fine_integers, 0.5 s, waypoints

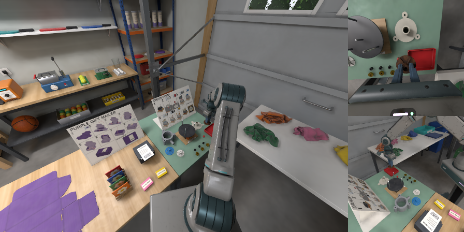R 611 -256 155, -1 0 -100, 47 -88 0, 17. Base. Camera 5 135 821, 72 -13 -68, -18 -98 0
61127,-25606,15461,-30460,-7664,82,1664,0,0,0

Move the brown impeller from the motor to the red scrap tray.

61033,-33391,7842,-30491,-7683,46,0,-3,-1,2
